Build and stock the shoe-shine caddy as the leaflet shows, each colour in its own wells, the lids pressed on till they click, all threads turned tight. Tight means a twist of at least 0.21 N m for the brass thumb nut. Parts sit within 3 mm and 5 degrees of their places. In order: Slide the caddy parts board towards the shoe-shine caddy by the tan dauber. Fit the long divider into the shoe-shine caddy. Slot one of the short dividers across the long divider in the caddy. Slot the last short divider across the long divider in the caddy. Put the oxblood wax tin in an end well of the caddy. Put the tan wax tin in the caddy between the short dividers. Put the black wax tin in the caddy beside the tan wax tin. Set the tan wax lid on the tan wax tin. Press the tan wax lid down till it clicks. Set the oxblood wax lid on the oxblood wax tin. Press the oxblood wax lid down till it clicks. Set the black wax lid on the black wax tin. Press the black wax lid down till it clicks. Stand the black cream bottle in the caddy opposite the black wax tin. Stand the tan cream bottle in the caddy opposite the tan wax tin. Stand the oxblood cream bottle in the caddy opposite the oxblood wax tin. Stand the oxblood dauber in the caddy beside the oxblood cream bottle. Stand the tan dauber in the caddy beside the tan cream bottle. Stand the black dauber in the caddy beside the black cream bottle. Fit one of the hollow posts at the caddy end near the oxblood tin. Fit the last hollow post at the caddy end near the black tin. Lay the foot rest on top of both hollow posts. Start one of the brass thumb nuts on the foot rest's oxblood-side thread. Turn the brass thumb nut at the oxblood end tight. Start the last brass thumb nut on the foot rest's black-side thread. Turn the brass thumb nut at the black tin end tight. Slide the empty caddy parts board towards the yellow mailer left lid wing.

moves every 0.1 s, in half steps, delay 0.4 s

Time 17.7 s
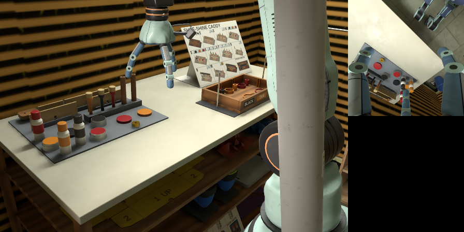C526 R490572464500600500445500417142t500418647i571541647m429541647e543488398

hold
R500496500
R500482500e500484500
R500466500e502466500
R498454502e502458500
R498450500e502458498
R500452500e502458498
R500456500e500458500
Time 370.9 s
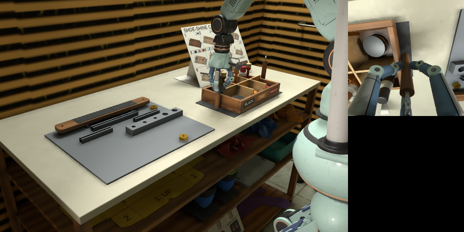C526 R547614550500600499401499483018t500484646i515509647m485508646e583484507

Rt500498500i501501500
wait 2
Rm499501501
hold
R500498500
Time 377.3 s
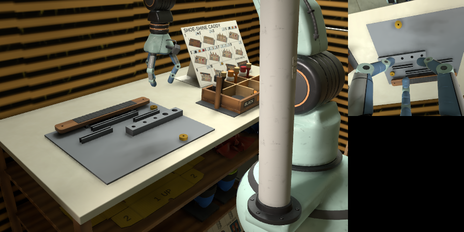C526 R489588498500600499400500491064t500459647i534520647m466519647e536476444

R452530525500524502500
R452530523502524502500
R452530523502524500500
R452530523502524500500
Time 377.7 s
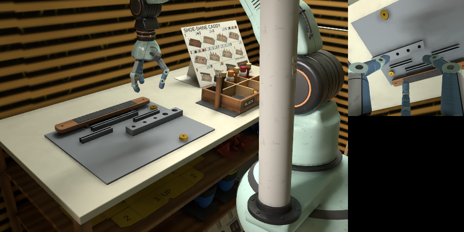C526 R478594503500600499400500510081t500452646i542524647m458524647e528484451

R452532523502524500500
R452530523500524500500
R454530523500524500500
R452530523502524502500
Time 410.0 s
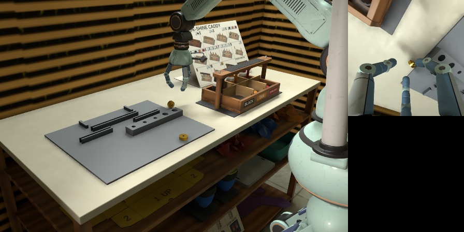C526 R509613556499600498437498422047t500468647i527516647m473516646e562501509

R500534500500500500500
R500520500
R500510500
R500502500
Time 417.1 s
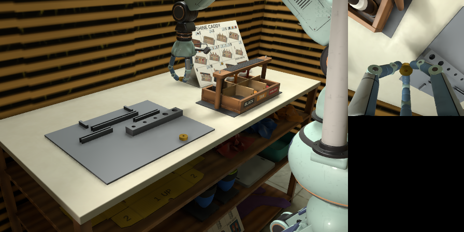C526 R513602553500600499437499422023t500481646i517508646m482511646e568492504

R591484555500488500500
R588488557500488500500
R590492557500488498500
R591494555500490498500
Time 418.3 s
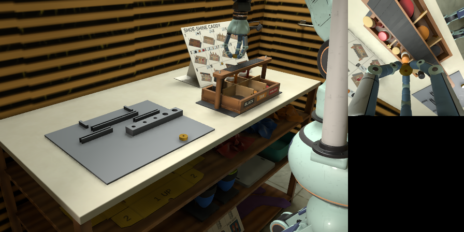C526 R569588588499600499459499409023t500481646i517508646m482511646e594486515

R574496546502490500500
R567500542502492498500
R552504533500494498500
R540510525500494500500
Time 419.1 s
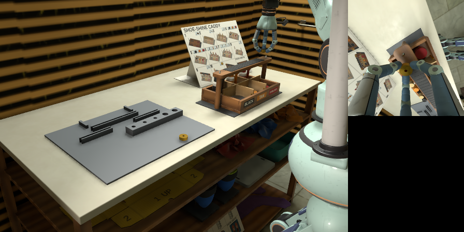C526 R606587611500600499473499404023t500481646i516509646m482510646e608496529

hold
hold
hold
hold
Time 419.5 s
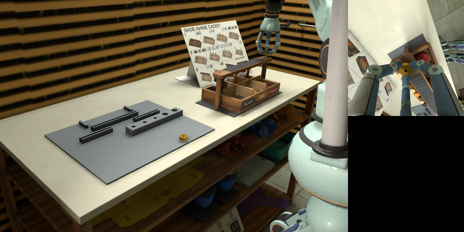C526 R610590613500600499475499403023t500481646i516509646m482510646e610499532

Ri487493493m514493493
R500502498
hold
R500502500
R500504500
R500508500
R500508500
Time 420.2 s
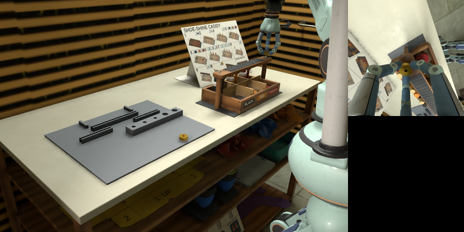C526 R610590613500600499475499403023t500481646i516509646m482510646e610499531

R500506500
R500506500
R500508500
R500510500
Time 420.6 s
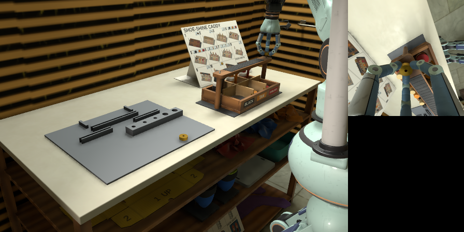C526 R610591613500600499475499403023t500481646i517509646m482510646e610499532

R500508500
R500500500
hold
R500500500
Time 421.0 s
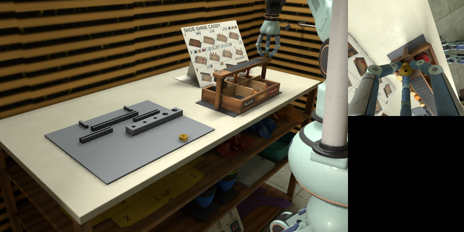C526 R610593613500600499475499403023t500481646i517509646m482510646e610500532

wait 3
R500500498500546498500t499512495i484492492m517490491
R500500498500592498500t499520490i476487485m525485484
R500500498500608500500t499522488i473486482m527483481
R500500498500610500500t499522488m527483481
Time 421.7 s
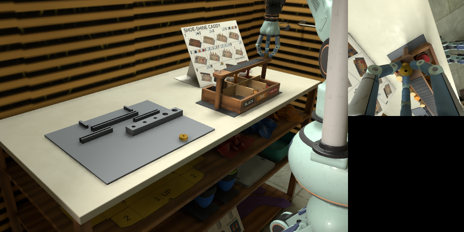C526 R610593613500600499475499403023t500481646i517508646m482510646e610500532

R500500498498608500500t499522488
R498500498498610500500t499521489
R498500498500612498500t499521489i473487482
R498500498500610498500
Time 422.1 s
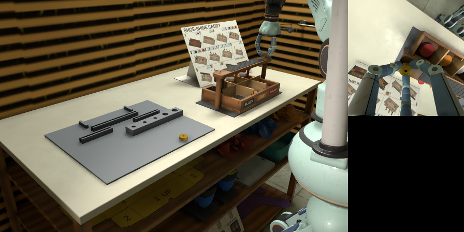C526 R610593613501600499428500431022t500482646i516507646m483510646e610499532

R498500500500608500500
R500500500500612500500
R500500500500610500500
R500500500500608500500
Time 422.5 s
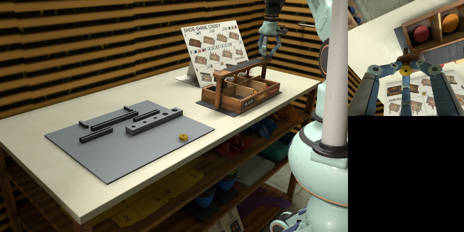C526 R610593613501600499400501506021t500482646i516507646m483511646e609499532

R500500500500610500500
R500500500500610500500
R500500500500610500500
R500500500498610500500
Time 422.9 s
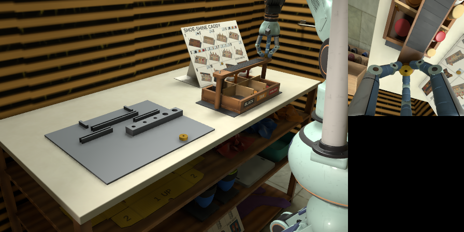C526 R610593613500600499445501584021t500482646i516507646m483511646e609499532

R500500500498610500500
R500500500500610500500t499521489i472488482m527481481
R500500500500610500500
R500500500500610500500
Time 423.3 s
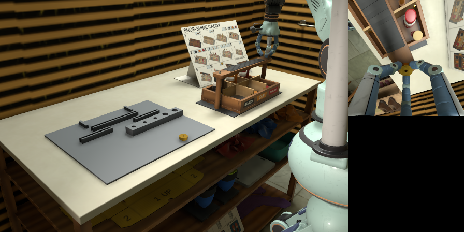C526 R609593613500600499525501597021t500482646i516507646m483511646e609499532

R502500500500612498500
R502500498500610498500
R500500498500610500500
R500500498500608500500
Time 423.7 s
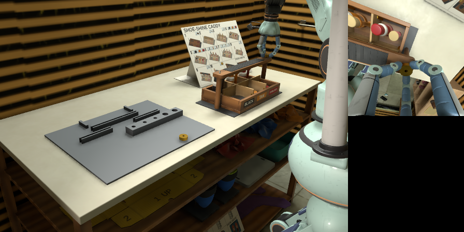C526 R609593613500600499588501547021t500482646i516508646m483511646e610500532

R500500498500608500500
R500500498500610500500
R500500498498610500500
R500500498498604498500
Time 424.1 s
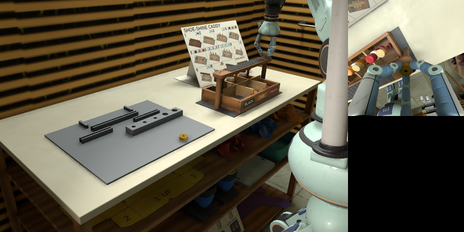C526 R610593614500600500594500466021t500482646i516508646m483510646e610500532

R500500498500564498500
hold
hold
hold
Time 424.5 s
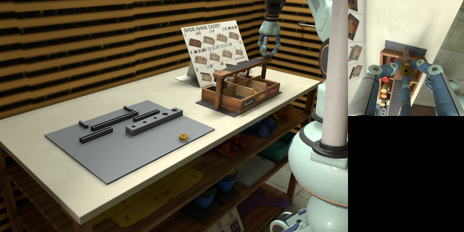C526 R610593614500600499548500412021t500482646i516508646m483510646e610500532

R498500498t500511495i485494493m515490492
R496500497500494500500t500499500i499500500m501500500
R496500497500456500500t500498500i502501500m498501500
R498500500498412500500t500497500i503502500m496502500
R498500500498392500500t500493500i507505500m493504500
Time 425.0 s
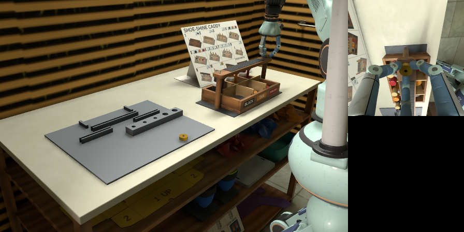C526 R610593613501600500522500402021t500482646i516508646m482510646e610499532

R498500500500390502500t500492500i507505500
R500500500500388502500t500494500i505504500m497502501
R502500500500388500500t500498500
R500500500500390500500
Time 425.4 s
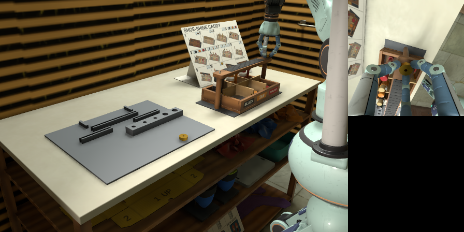C526 R610593613501600499552499415027t500478647i519509646m480511646e609500532

R500500500500390500500
R500500500500392500500
R500500500500390500500
R500500500500390502500
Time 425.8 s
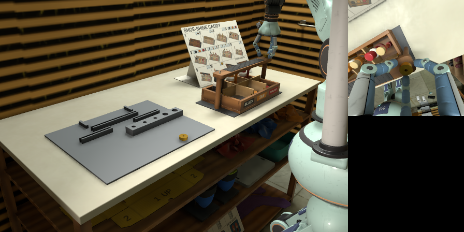C526 R610593613501600499600499493041t500471647i525514646m475514647e609500532

R500500500500390502500
R500500500500392500500
R500500500500392500500
R500500500500392500500
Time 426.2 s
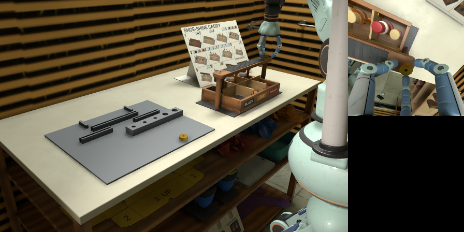C526 R610593613501600500573500569041t500471647i525514646m476514647e609499532

R502500500500390500500
R500500500500390500500
R500500500500390500500
R500500500500390500500
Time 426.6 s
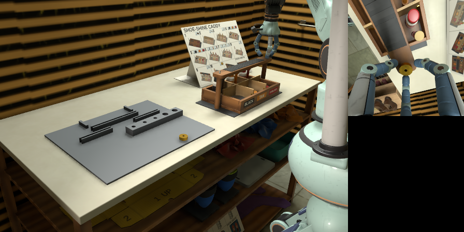C526 R610593613500600500499500600041t500471647i525514646m476514647e609499532

R500500500500388500500
R500500500500392500500
R500500500500392500500
R500500500500390500500
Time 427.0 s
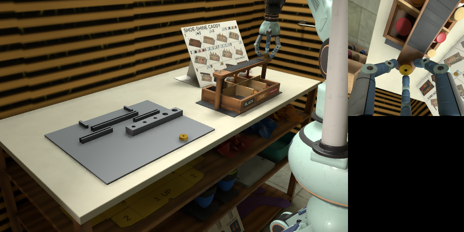C526 R610593613500600500425500566041t500471647i525514646m476514647e610499532

R500500500500390500500t500501500m501500500
R500500500500390500500t500505498i494497498m507496497
R500500500500388500500t500505500i496498500m505497500
R500500500502390500500t500504500
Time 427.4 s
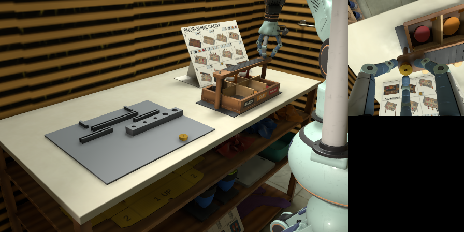C526 R610593613500600499400500499041t500471647i525514646m476514647e610500532

R500500500502400500500t500503501i498499501m502499501
R500500500500436500500t500504500i497498500m504498500
R500500500500476500500t500505500i496498500m505498500
Rt500501500i496498500m504498500
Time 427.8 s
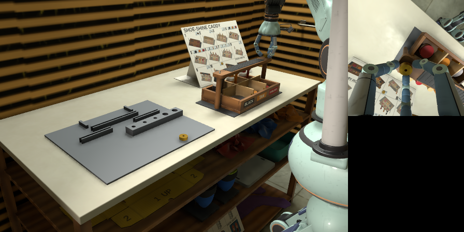C526 R610593613500600499434499425033t500475646i522512645m480512645e610500532

Rt500499500m500500499
Rt500509496i490494495m511493494
Rt500519491i481489488m522488487
R500500500500508500500i481489488m522488487
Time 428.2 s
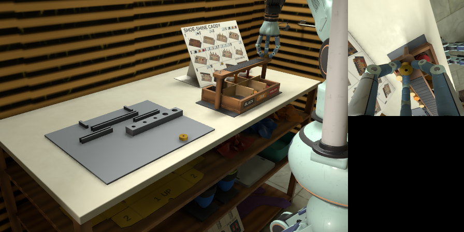C526 R610593613500600500477500403026t500479647i519511646m482510647e610499532

R500500500500546500500
R500500500500588500500
R500498498500606500500i481491489m520487488
R500498498498610500500t500518491i477491487m522484486
R500500500498612500500t500520489i475490485m524483483
